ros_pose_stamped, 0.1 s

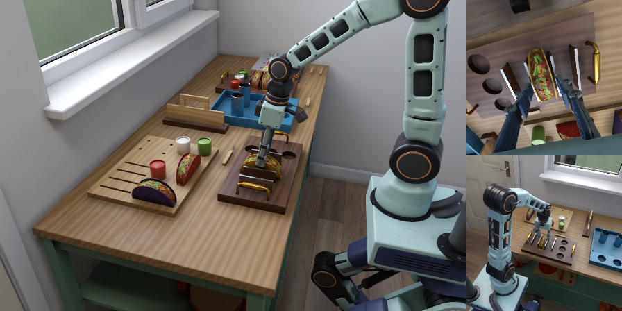R 413 -97 103, 14 0 -99, 2 100 0, 50. Base. Camera 256 840 707, 22 -81 -54, -96 -27 2
pose: {position: {x: 0.4135, y: -0.0972, z: 0.1034}, orientation: {x: 0.008, y: 0.998, z: -0.002, w: 0.069}}
gripper: {position: 0.0499}
base: {forward: 0.0000, left: 0.0000, turn_left: 0.000}

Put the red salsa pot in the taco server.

pose: {position: {x: 0.4239, y: -0.0947, z: 0.1317}, orientation: {x: 0.008, y: 0.998, z: -0.002, w: 0.069}}
gripper: {position: 0.0504}
